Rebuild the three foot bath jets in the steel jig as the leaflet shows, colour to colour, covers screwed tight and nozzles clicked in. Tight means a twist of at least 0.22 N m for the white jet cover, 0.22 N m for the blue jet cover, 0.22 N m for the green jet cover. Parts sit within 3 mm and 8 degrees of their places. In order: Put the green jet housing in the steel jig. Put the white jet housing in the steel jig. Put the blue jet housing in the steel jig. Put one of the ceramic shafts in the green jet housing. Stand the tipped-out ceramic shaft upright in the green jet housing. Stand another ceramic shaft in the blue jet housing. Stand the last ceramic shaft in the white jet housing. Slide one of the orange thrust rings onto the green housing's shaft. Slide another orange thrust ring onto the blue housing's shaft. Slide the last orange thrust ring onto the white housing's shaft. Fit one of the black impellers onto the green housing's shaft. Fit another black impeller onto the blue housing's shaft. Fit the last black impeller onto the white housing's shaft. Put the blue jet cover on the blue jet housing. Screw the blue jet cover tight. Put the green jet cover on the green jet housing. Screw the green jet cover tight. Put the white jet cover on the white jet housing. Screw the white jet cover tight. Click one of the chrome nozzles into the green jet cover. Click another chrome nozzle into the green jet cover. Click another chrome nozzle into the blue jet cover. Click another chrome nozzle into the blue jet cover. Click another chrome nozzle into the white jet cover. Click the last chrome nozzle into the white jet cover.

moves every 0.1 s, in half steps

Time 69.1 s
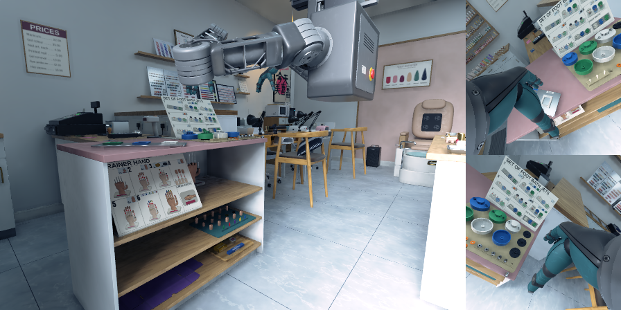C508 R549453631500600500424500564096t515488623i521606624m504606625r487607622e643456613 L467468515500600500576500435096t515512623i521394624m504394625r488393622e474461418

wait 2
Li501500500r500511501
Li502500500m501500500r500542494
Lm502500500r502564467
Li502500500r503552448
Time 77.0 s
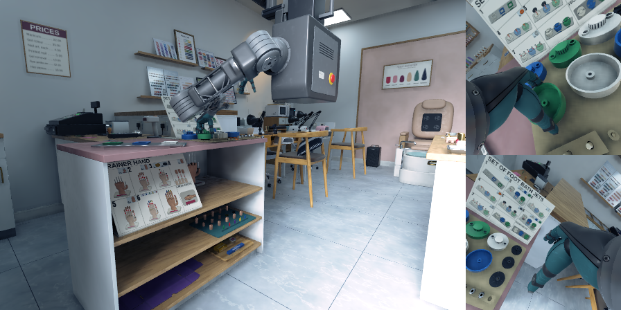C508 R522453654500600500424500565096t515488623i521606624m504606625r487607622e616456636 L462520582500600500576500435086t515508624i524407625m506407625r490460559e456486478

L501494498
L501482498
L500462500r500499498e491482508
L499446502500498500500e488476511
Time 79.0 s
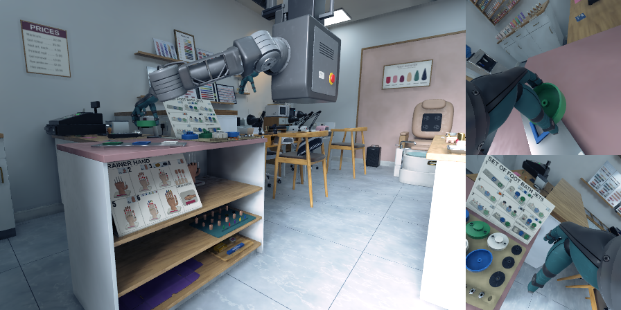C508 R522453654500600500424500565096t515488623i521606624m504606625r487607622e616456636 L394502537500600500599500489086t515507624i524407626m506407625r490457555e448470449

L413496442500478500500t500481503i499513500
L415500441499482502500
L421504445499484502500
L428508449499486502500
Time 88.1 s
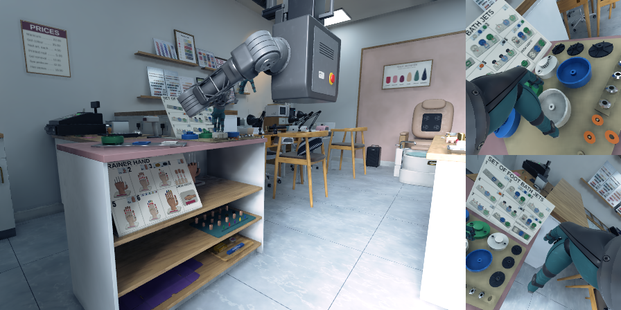C508 R522453654500600500424500565096t515488623i521606624m504606625r487607622e616456636 L480512604500600500533500406096t515512623i524394624m506394625r490460566e460481496

L503510497
L504520495
L503530497
L501534498
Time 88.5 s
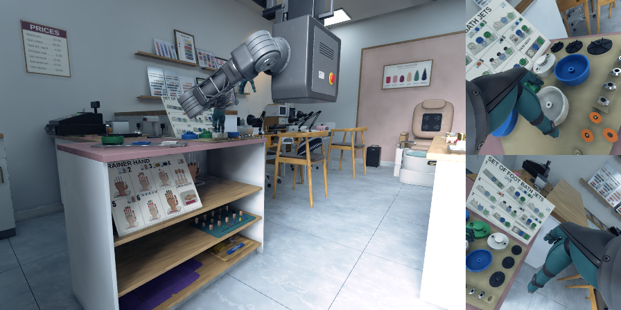C508 R522453654500600500424500565096t515488623i521606624m504606625r487607622e616456636 L480516603500600500533500406096t515512623i524394624m506394625r490460566e461483495

L500528500
L500518500
hold
hold
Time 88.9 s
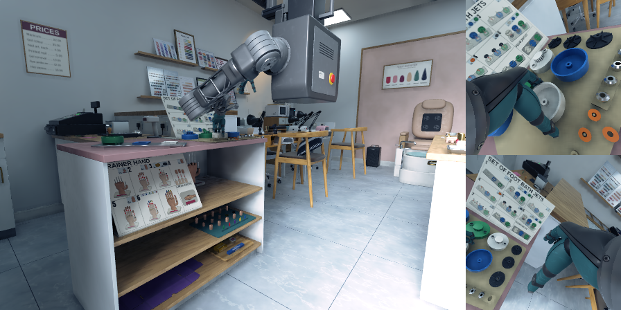C508 R522453654500600500424500565096t515488623i521606624m504606625r487607622e616456636 L480520603500600500533500406096t515512623i524394624m506394625r490460566e461485494

hold
Lt500489502i500505501m500506500
hold
Lt500490501i500507501m500506500
Lt500494500i500506500m500506500
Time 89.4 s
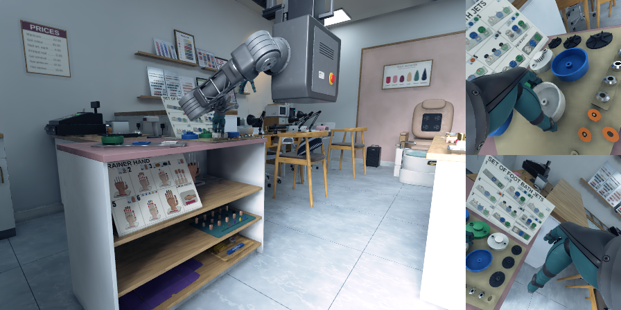C508 R522453654500600500424500565096t515488623i521606624m504606625r487607622e616456636 L480520603500600500533500406089t515503624i524399625m506399625r490460566e461485494

Lt500501500i500501500m500506500
Lm500506500
L500500500t500489501i499504501m500503500
Lt500477501i499510502m500505501r500500497
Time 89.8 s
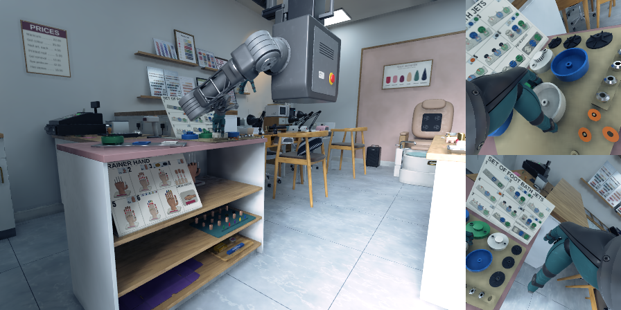C508 R522453654500600500424500565096t515488623i521606624m504606625r487607622e616456636 L480520603500600500533500406087t515504624i524401625m506403625r490460566e461485494

Lt501470500i499513502m500509501
Lt501474500m500511500r500500497
Lt501476500m500512500r500500497
hold
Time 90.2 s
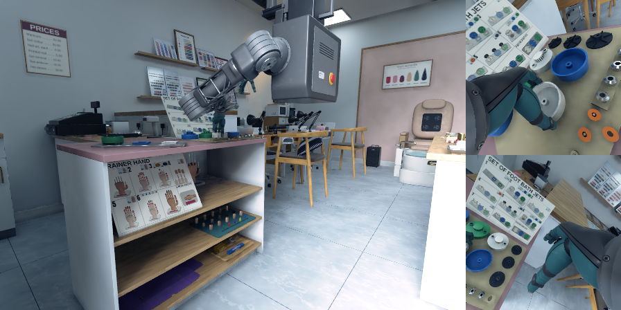C508 R522453654500600500424500565096t515488623i521606624m504606625r487607622e616456636 L480520603500600500533500406083t515500624i524402625m506402625r490460562e461485494

Lr500500497
hold
Lr500499497
L500494500
L500480500
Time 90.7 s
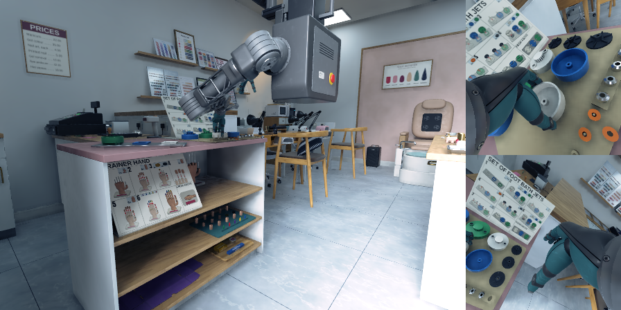C508 R522453654500600500424500565096t515488623i521606624m504606625r487607622e616456636 L480519603500600500533500406083t515500624i524402625m506402625r490459558e461484494

L500462500r500499498
L498446499
L488440486500496500500
L471442458500490500500e473478471
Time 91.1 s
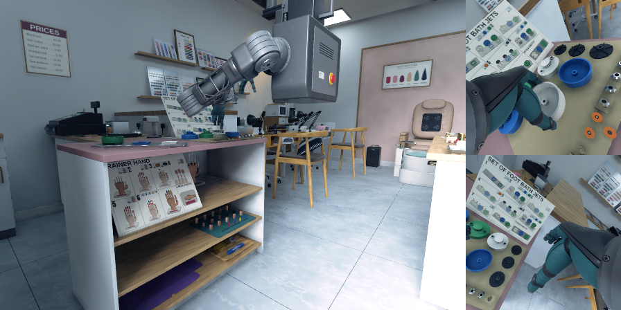C508 R522453654500600500424500565096t515488623i521606624m504606625r487607622e616456636 L479508601500600500535500406083t515500624i524402625m506402625r490458556e459481494

L456458432500482500500e467484444
L445474419500478500500e469492428
L442486414498476499500e475496424
L441492411498474499500e479496418
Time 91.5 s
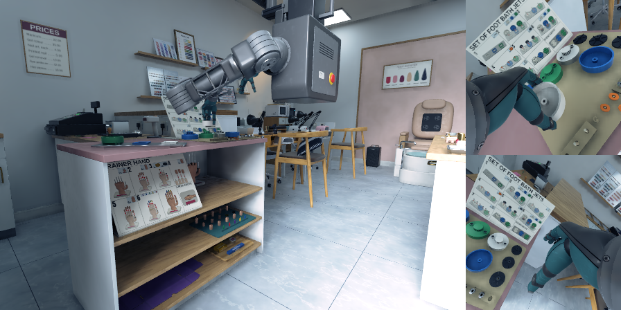C508 R522453654500600500424500564096t515488623i521606624m504606625r487607622e616456636 L467502583500600500551500414083t515500624i524402625m506402625r490458556e453479480

L442496409500472500500
L439496411500470500500
L441498411498470499500
L441496411498470499500
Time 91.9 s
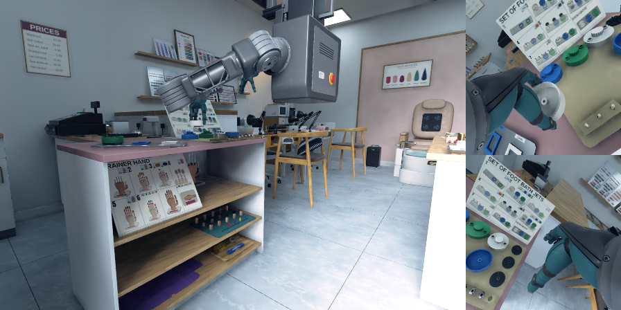C508 R522453654500600500424500564096t515488623i521606624m504606625r487607622e616456636 L454501563500600500569500427083t515500624i524402625m506402625r490458556e450478461

L441496411498470499500e498478418
L441496411500470500500e500472416
L441498411499472502500
L441500411498474499500
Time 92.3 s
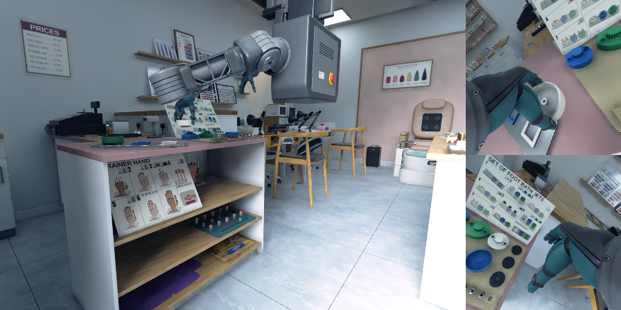C508 R522453654500600500424500564096t515488623i521606624m504606625r487607622e616456636 L441501543500600500583500444083t515500624i524402625m506402625r490458556e450473443

L444500416498476499500
L450504422500480500500
L456512432500486500500
L462520445498490501500
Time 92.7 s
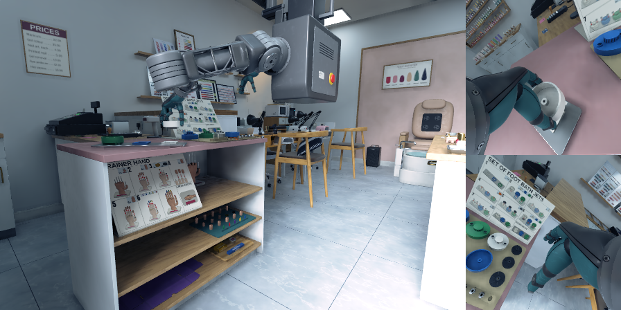C508 R522453654500600500424500564096t515488623i521606624m504606625r487607622e616456636 L430503527500600500590500456083t515500624i524402625m506402625r490458556e454465426

L472526460499492502500
L484532476500496500500t502476500r500499500
L493532489
L499524498
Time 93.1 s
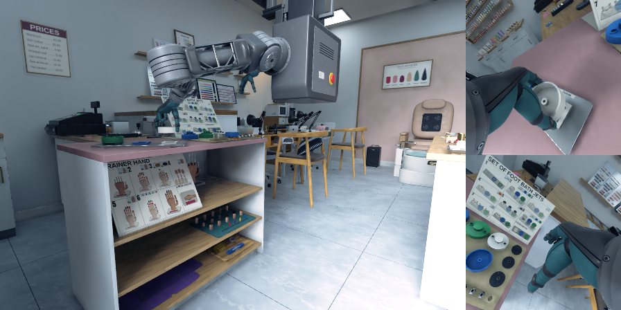C508 R522453654500600500424500565096t515488623i521606624m504606625r487607622e616456636 L427509523500600500591500458083t515500624i524402625m506402625r490457556e456463421

L500514500
hold
hold
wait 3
L502508501
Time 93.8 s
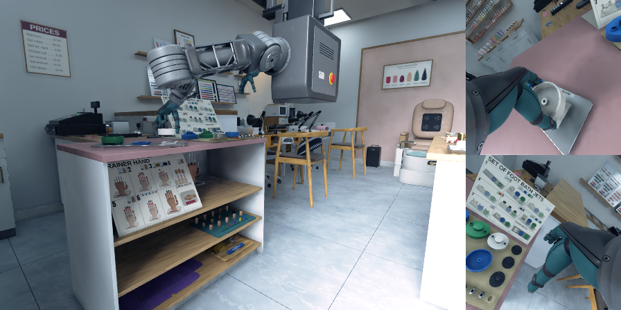C508 R522453654500600500424500565096t515488623i521606624m504606625r487607622e616456636 L427510523500600500591500458083t515500625i524402625m506402625r490457556e457464421

L504516499498498501500
L507522498
L506524500
L504522499
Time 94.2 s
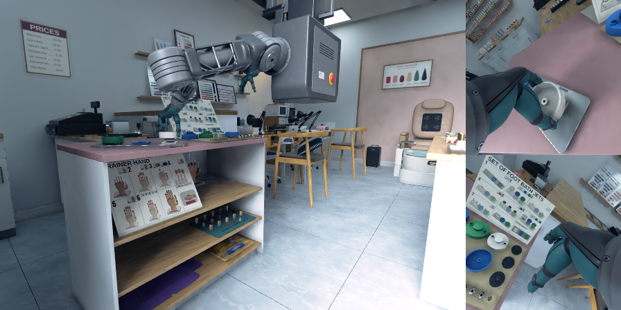C508 R522453654500600500424500565096t515488623i521606624m504606625r487607622e616456636 L428515523500600499591500459083t515500625i524402625m506402625r490457556e457465421

L500516500
L500510500
L500508500
L500508500
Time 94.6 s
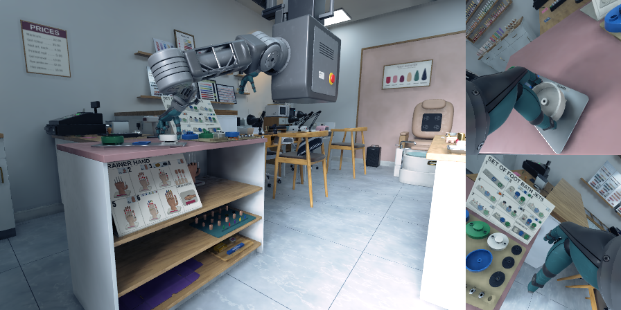C508 R522453654500600500424500565096t515488623i521606624m504606625r487607622e616456636 L429518523500600499591500459083t515500625i524402625m506402625r490457556e457466421

L498508499
L498508499e498494499
L500508500
hold
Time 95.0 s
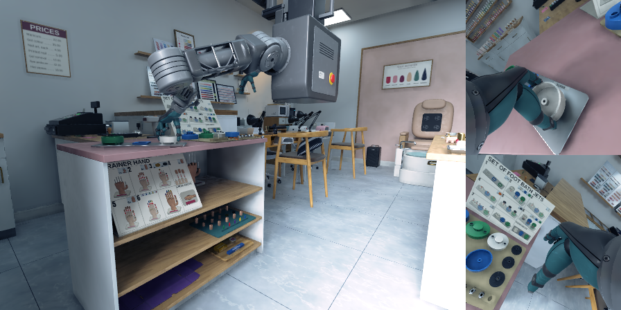C508 R522453654500600500424500565096t515488623i521606624m504606625r487607622e616456636 L428519523500600499591500459083t515500624i524402626m506403625r490457556e457466421

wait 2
Lt500488501i500506501m500506500
Lt501500500i500501500m500501500
Lt500502500i500498500m500498500
Lt500504500i500496500m500496500
Lt500509499i500496500m500491500r500501502
Lt500510498i500497499r500502506
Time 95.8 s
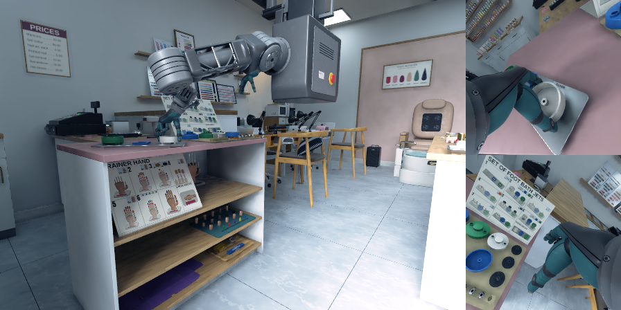C508 R522453654500600500424500565096t515488623i521606624m504606625r487607622e616456636 L428520523500600499591500459094t515506624i524397625m506398626r490457556e457466422

Lt500506499i500496499m500496500r500503507
Lr500502506
Li500498500r500501504
L500500500r500500503
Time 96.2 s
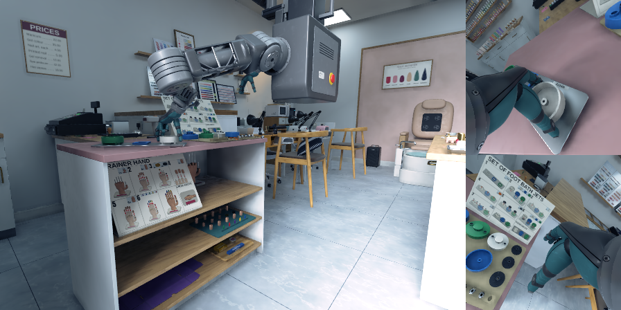C508 R522453654500600500424500565096t515488623i521606624m504606625r487607622e616456636 L429520523500600499591500459096t515512623i524393624m506394625r490460564e457466422

hold
hold
L500494500
L500480500
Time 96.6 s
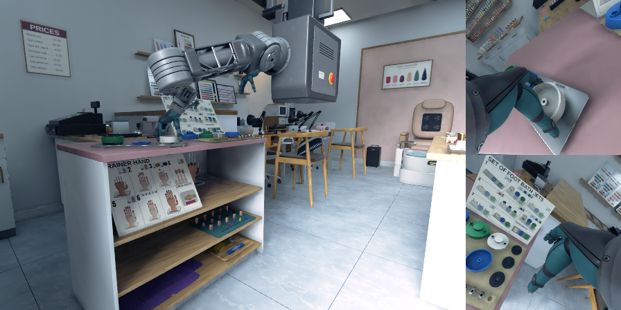C508 R522453654500600500424500565096t515488623i521606624m504606625r487607622e616456636 L428519523500600499591500459096t515512623i524395625m506394625r490460566e457466422

L501462502
L504448507500502500500
L517446526500504500500
L536456553500510500500
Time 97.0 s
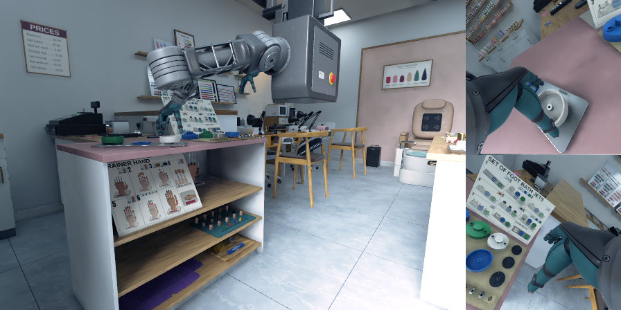C508 R522453654500600500424500564096t515488623i521606624m504606625r487607622e616456636 L429511524499600499591500458096t515512623i524396625m506394625r490460566e456465424

L551468574500514500500
L558480584500516500500
L559488589500518500500
L561494589501520498500e487532592
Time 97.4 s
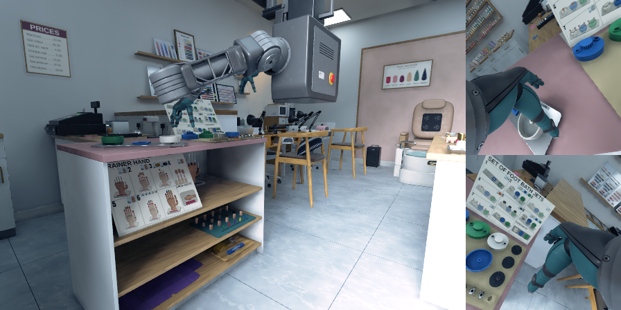C508 R522453654500600500424500565096t515488623i521606624m504606625r487607622e616456636 L442504542499600499585500447096t515512623i524396625m506394625r490460566e452474441

L561496589501522498500e491524591
L561498589500522500500e496522591
L561498589500524500500e501518588
L561498589500524500500e505514587
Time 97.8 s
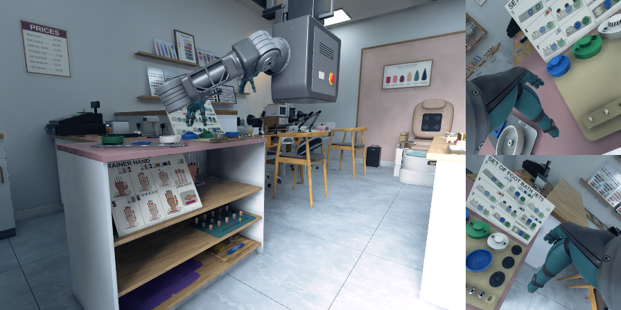C508 R522453654500600500424500565096t515488623i521606624m504606625r487607622e616456636 L454504560500600499576499435096t515512623i524396625m506394625r490460566e451479461

L561496589502524501500e509510586
L561496587502526499500e513506583
L561496587502526499500
L561498587500524500500
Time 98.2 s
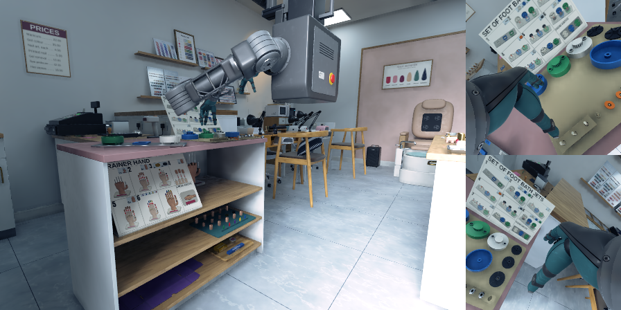C508 R522453654500600500424500565096t515488623i521606624m504606625r487607622e616456636 L469503581500600499560499420096t515512623i524396625m506394625r490460566e453480480

L561498589500522500500
L561496589502522499500
L561496587502522499500
L561498587502520501500e535484577
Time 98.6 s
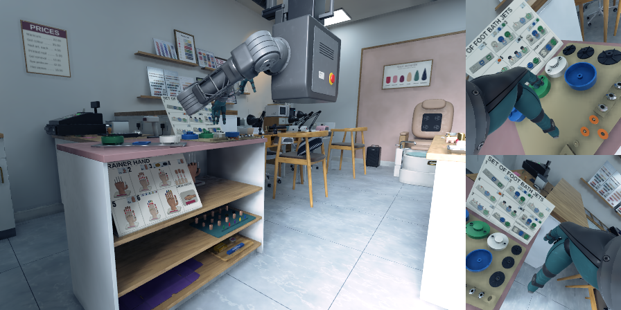C508 R522453654500600500424500565096t515488623i521606624m504606625r487607622e616456636 L482502601500600499546499411096t515512623i524396625m506394625r490460566e460479498

L558502584502518501500e537482572
L552504576502514499500e539486564
L545512566502510499500
L538518555502508501500
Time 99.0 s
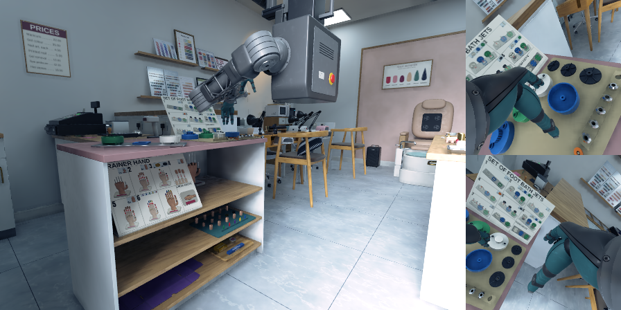C508 R522453654500600500424500565096t515488623i521606624m504606625r487607622e616456636 L494503618500600500536500407096t515512623i524396625m506394625r490460566e469476513

L530524540500506500500
L517530526
L507532512
L503526503502500501500
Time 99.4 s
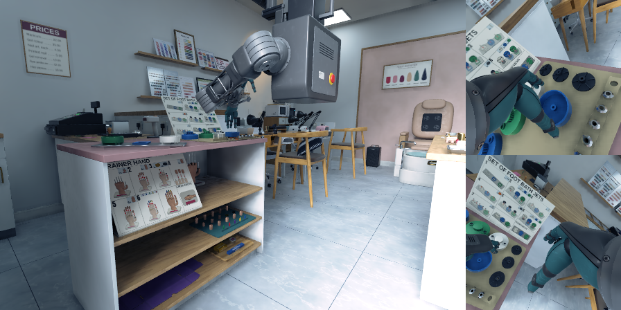C508 R522453654500600500424500565096t515488623i521606624m504606625r487607622e616456636 L498509624500600499533499406096t515512623i524396625m506394625r490460566e474477518

L501514498
L498504499
hold
L500500500
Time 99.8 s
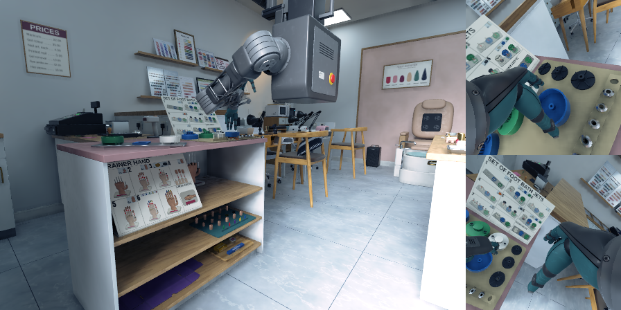C508 R522453654500600500424500564096t515488623i521606624m504606625r487607622e616456636 L498511624500600500533500406096t515512623i524396625m506394625r490460566e474478517

hold
hold
hold
L500512500
L499524502
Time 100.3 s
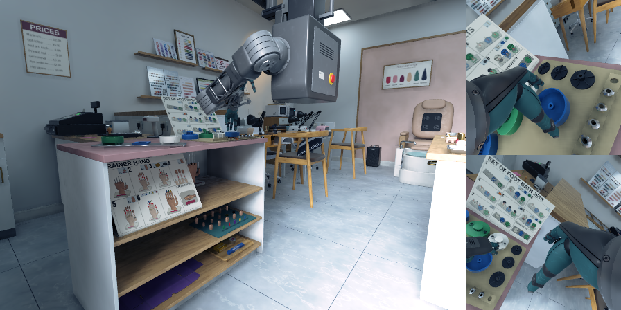C508 R522453654500600500424500565096t515488623i521606624m504606625r487607622e616456636 L498513624500600500533500406096t515512623i524396625m506394625r490460566e475478517

L500532500
L502534501
L500528500
L500518500
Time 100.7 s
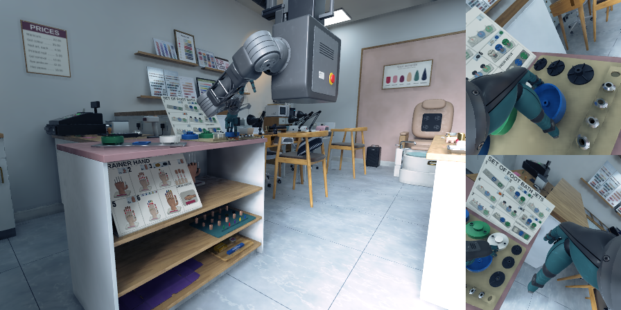C508 R522453654500600500424500565096t515488623i521606624m504606625r487607622e616456636 L498519625500600500533500406096t515512623i524396625m506394625r490460566e476481516

L500510500
hold
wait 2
Lt500495502i500505501m500505500
Li500505501
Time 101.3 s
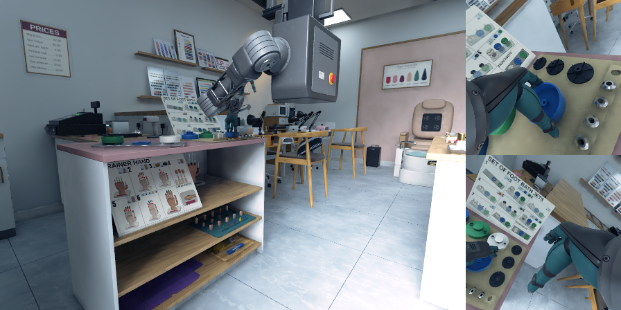C508 R522453654500600500424500565096t515488623i521606624m504606625r487607622e616456636 L498520625500600500533500406096t515512623i524397625m506395625r490460566e476481516

Lt500499500i500499500
Lt500501500m500505500
hold
Lm500505500
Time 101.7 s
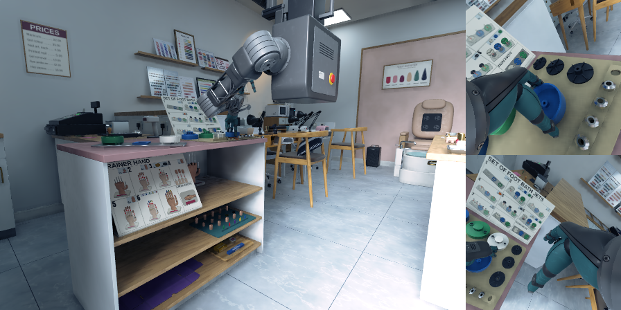C508 R522453654500600500424500565096t515488623i521606624m504606625r487607622e616456636 L498520625500600500533500406096t515512623i524397625m506401625r490460566e476481516

Lm500505500
Lm500505500
Lm500505500
Lt500495502i500499500m501500500
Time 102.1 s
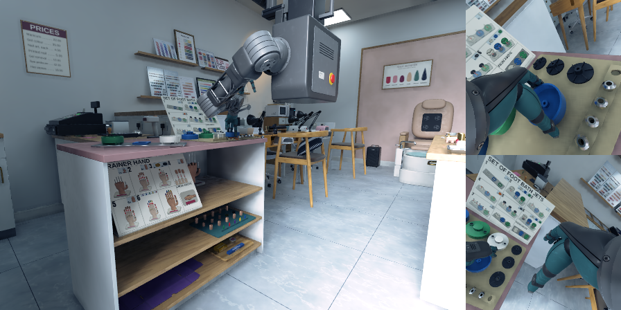C508 R522453654500600500424500565096t515488623i521606624m504606625r487607622e616456636 L498520625500600500533500406096t515512623i524397625m506406625r490460566e476481516

Lt500486503i500503501m500503500r500500499
Lt500477504i499508502m500507499r500500497
Lt500476504i499509502m500512499
Lt500480503m500514499r500500497
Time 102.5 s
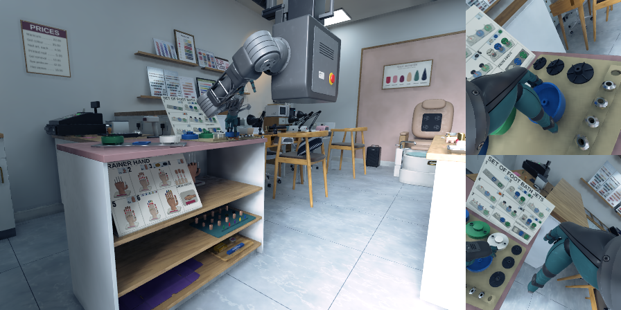C508 R522453654500600500424500565096t515488623i521606624m504606625r487607622e616456636 L498520625500600500533500406088t515505625i523400626m506404625r490460563e476481516

Lt500482502i500508502m500515499r500500497
Lt500482502i500508502m500516499
Li500509502r500500497
hold
Lr500499497
